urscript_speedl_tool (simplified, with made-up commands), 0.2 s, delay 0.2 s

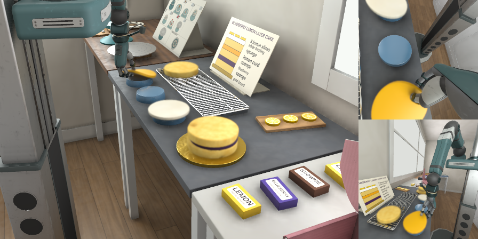R -202 540 1478, 31 80 51, -41 60 -69, 11, tips 15 35 124, 21 60 124, 4 61 125. Camera 1469, -1 46 89, 100 1 0

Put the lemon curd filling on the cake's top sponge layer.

speedl(in_tool([-0.002, -0.165, -0.099, 0.00, 0.00, 0.00]), a=5)
rq_move(240)
set_thumb([0.000, 0.000, 0.000])
set_index([0.000, 0.000, 0.000])
set_middle([0.000, -0.005, -0.002])
